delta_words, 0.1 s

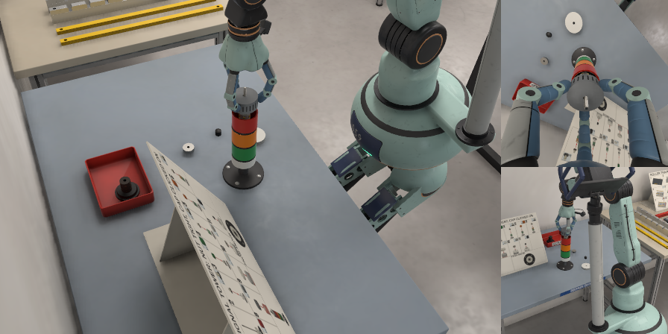R 4 692 825, 2 100 -1, 54 -2 -84, 48, tips 0 -31 146, 28 16 147, -28 16 147. Base. Camera 1712, 2 74 67, 100 -2 0

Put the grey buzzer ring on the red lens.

R down 5 close 15t500508497i489494496m512495496 B500500500
